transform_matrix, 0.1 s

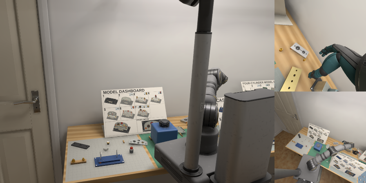R 498 -400 981, 0 0 -100, 99 11 0, 69, tips 13 -2 104, 18 80 105, 3 80 105. Base. Camera -638 664 1472, 87 -41 -27, -42 -91 1
matrix: -0.108 0.994 0.002 0.498 0.994 0.108 0.001 -0.400 0.001 0.002 -1.000 0.981; gripper: 0.069; thumb: 0.013 -0.002 0.104; index: 0.018 0.080 0.105; middle: 0.003 0.080 0.105
base: 0.000 0.000 0.000

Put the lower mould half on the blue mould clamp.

matrix: -0.108 0.994 0.002 0.498 0.994 0.108 0.001 -0.400 0.000 0.002 -1.000 0.981
base: 0.008 -0.008 0.095
